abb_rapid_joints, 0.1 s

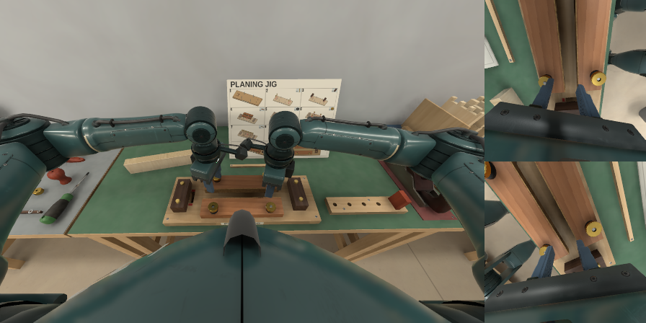R joints 75 33 -84 116 77 -94 7, 371 -85 97, 0 0 -100, 97 -26 0, 44. L joints 80 32 -88 113 80 -90 -27, 387 86 98, 1 0 -100, -95 31 -1, 44. Torso joints 435. Base. Head 0 49. Camera 107 0 510, 66 0 -75, 0 -100 0
T_ROB_R: MoveAbsJ [74.5,32.7,-83.8,116.3,77.3,-93.5,7.5], vmax, fine, tool0;
T_ROB_R: g_MoveTo 43.6;
T_ROB_L: MoveAbsJ [79.5,32.3,-88.5,113.2,79.7,-89.9,-27.0], vmax, fine, tool0;
T_ROB_L: g_MoveTo 44.1;
Set_torso [435.0];
Set_base [0.0,0.0,0.0];
Set_head [0.0,48.7];

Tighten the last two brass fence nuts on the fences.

T_ROB_R: MoveAbsJ [76.4,32.2,-85.3,114.1,78.5,-92.1,-20.8], vmax, fine, tool0;
T_ROB_L: MoveAbsJ [78.1,32.5,-87.2,115.2,79.0,-91.4,1.7], vmax, fine, tool0;
Set_base [0.2,0.1,0.0];
